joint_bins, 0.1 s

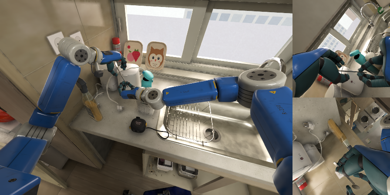R joints 80 40 -92 105 -24 -30 10, 625 126 1206, 96 29 -2, -28 91 -30, 0, tips 15 39 124, 20 51 125, 4 53 125. L joints 43 36 -10 110 50 -80 -2, 633 149 1284, 34 -10 -93, -70 63 -33, 34, tips 15 -22 124, 21 -71 125, 5 -72 125. Torso joints 800. Base. Head 0 45. Camera 137 22 1595, 71 -1 -71, 0 -100 1

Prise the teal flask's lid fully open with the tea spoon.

133 129 125 131 139 127 127 0 128 128 128 128 128 128 128 128 128 124 129 128 132 127 135 119 90 128 128 128 128 128 128 128 128 128 128 128 128 128 128 128
